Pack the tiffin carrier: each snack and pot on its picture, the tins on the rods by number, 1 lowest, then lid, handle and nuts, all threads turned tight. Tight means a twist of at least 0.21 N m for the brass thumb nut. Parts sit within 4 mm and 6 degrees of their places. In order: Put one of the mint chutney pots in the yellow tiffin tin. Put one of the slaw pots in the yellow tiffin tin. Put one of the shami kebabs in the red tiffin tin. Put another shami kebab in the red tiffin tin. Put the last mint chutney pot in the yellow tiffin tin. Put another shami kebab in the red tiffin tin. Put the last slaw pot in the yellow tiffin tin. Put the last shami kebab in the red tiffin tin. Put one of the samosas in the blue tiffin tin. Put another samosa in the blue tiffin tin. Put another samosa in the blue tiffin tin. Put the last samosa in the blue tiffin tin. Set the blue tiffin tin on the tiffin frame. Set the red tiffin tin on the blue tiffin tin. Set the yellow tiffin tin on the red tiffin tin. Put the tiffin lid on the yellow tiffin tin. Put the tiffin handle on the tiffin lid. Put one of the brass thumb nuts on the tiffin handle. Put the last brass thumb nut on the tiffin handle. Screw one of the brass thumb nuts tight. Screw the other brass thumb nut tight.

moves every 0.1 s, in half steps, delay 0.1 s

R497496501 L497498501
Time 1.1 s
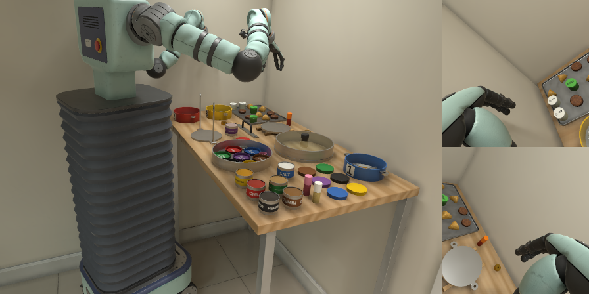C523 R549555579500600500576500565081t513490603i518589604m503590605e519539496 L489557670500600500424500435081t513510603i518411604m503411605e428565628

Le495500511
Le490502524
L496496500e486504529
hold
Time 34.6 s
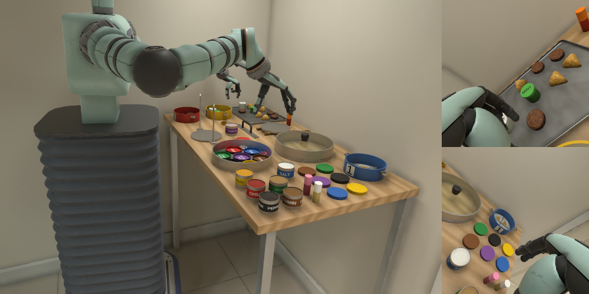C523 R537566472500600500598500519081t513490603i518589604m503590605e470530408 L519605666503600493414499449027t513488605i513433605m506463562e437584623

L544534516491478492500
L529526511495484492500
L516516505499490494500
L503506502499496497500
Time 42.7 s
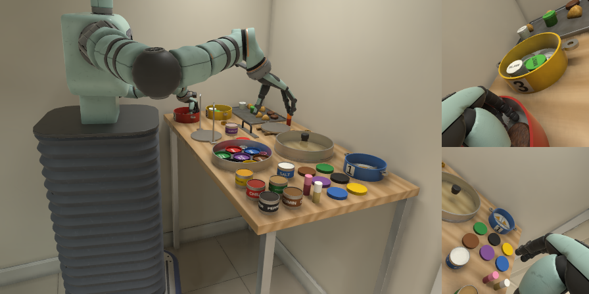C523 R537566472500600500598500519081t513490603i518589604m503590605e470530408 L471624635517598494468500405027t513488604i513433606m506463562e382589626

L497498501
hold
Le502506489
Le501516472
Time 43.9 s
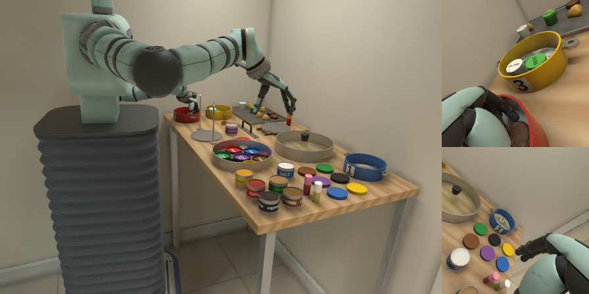C523 R537566473500600500598500519081t513490603i518589604m503590605e470530408 L471624635517598494468500405027t513488604i513433606m506463562e382593619

R496460500e496448500 L498462499e519506394
R497452498e496442500 L498452499e530490389
R498450499e497446501 L497450501e538480394
R499454502e499450502 L497454501e543472402
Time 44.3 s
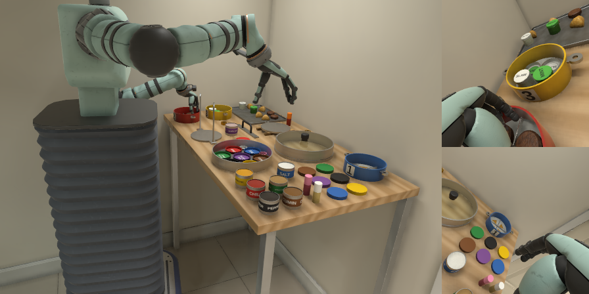C523 R537557472500600500598500519081t513490603i518589604m503590605e470521408 L471615635518598494468500405027t513488604i513433606m506463562e386594599

R499462502e499456502 L497464501e539464411
R499480502e497468501 L499480502e537464422
L497496501e528478444
hold
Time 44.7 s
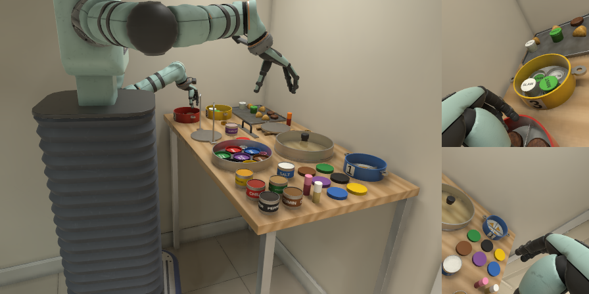C523 R537551472500600500598500519081t513490603i518589604m503590605e469511409 L471609635518598493468499405027t513488604i513433606m506463562e395587579

hold
hold
hold
B498497500
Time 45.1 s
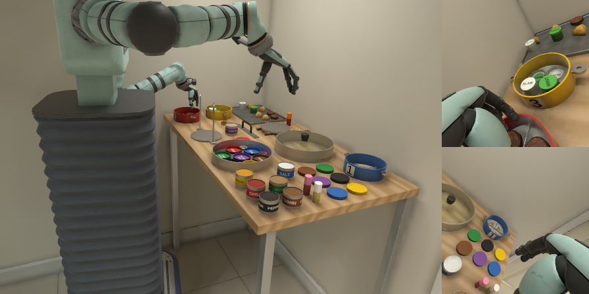C523 R537551472500600500598500519081t513490603i518589604m503590605e469511409 L471609635517598494468500405027t513488604i513433606m506463562e396586576

B491487500
L497494498500500500500 B482475500
B474465500
B470459500
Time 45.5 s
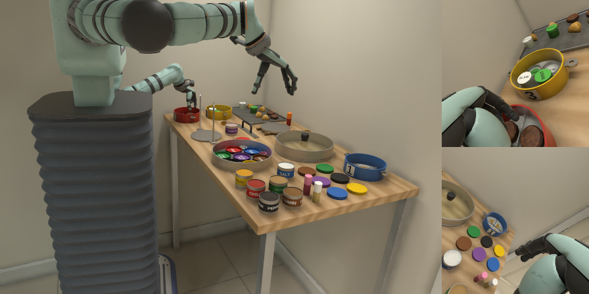C523 R534551466499600499598501519081t513490603i518589604m503590605e466510402 L468610629517598493468499405027t513488604i513433606m506463562e393586570

B468456500
B470459499
B477468499
B485479500
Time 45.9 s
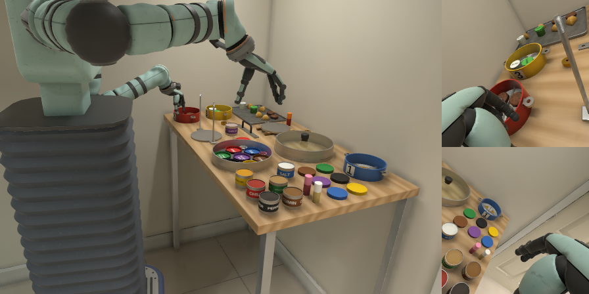C523 R523551441500600501598500519081t513490603i518589604m503590605e456511381 L457608604518598495468501405027t513488604i513433606m506463562e383586549

L507508516 B493491500
hold
hold
hold
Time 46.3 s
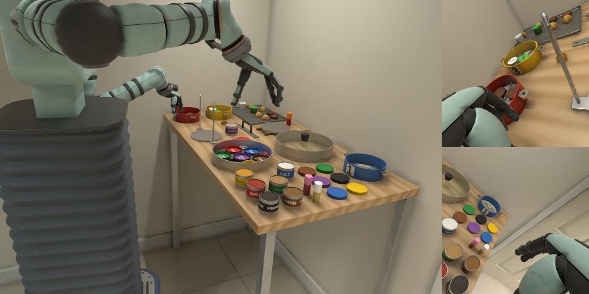C523 R522551440500600500598500519081t513490603i518589604m503590605e454511376 L456609602517598494468500405027t513488604i513433606m506463562e381586544

hold
hold
hold
hold
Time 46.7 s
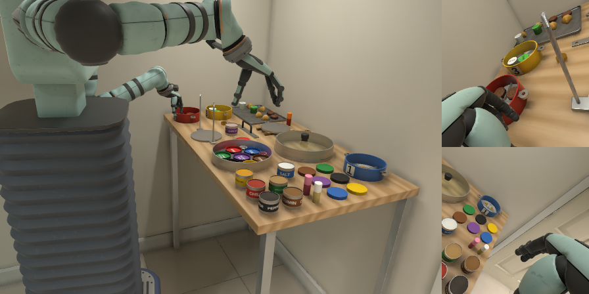C523 R522551439500600500598500519081t513490603i518589604m503590605e453511375 L456609602517598494468500405027t513488604i513433606m506463562e381586543

hold
hold
L503484495500504500500e498502511
L508466484502510501500e496502526
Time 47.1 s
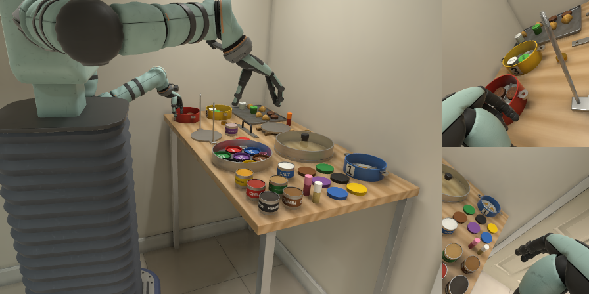C523 R522551439500600500598500519081t513490603i518589604m503590605e454511375 L456609602517598494467500406027t513488604i513433606m506463562e381586543

L514444474501520503500e501504540
L522424464501526503500e514502553
L527414460501530503500e529502556
L529412457501532503500e545498552
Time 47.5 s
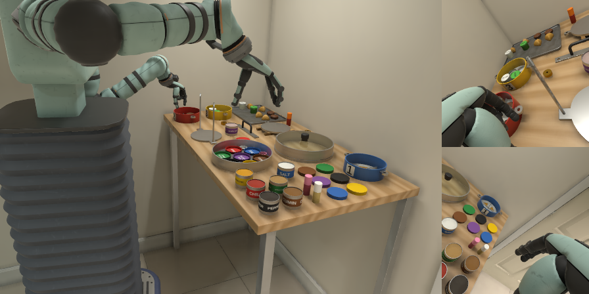C523 R522551439500600500598500519081t513490603i518589604m503590605e454511375 L460595595514599493453500412027t513488604i513433606m506463562e381587551

L528420459502530504500e556496542
L527430460502530504500e558492532
L528452456502532504500e544490535
L530472453502532504500e529490544
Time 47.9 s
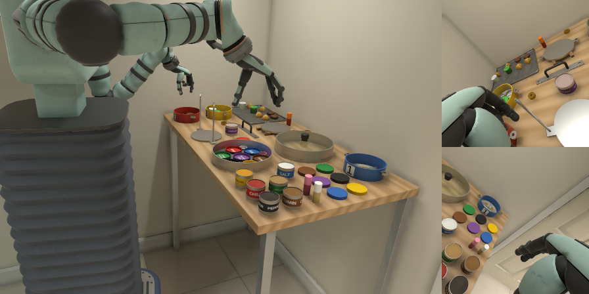C523 R522551439500600500598500519081t513490603i518589604m503590605e454511375 L467579586509599492433500426027t513488604i513433606m506463562e392586561

L531484451502534504500e524488553
L533486452503536502500e525484551
L533488452503536502500e528486534
L532488449501536503500e532484527
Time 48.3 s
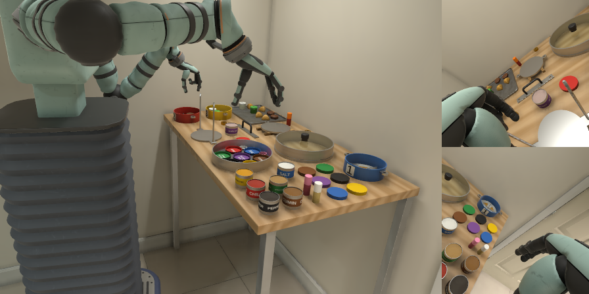C523 R522551439500600500598500519081t513490603i518589604m503590605e453511375 L474576575504600494416501445027t513488604i513433606m506463562e398583571

L532488449502536501500e535484524
L531490451503536502500e535486515
L532492449503536502500
R497496501 L531492451503534499500
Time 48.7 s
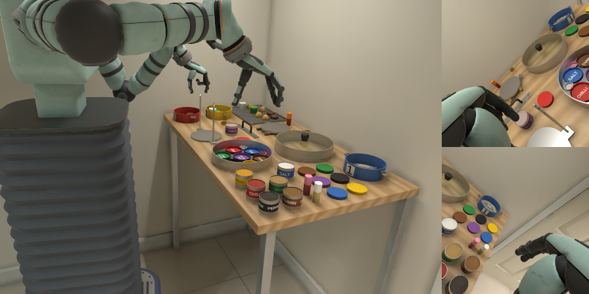C523 R522551439500600500598500519081t513490603i518589604m503590605e453511375 L480575565501600496406500467027t513488604i513433606m506463562e406580576

L527494453503532499500
L525496457503530499500
L519496470503524499500
L511496483501514498500
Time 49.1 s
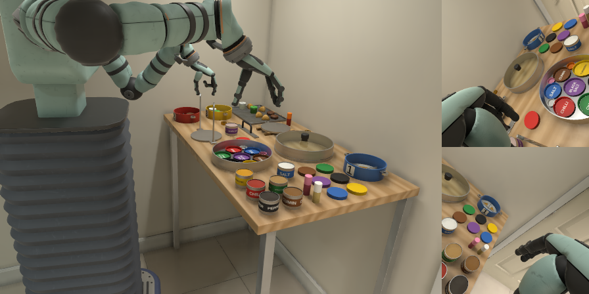C523 R522551439500600500598500519081t513490603i518589604m503590605e453511375 L488574553500600500400500494027t513488604i513433606m506463562e413577576

L503496492
L498496499498502499500
hold
hold
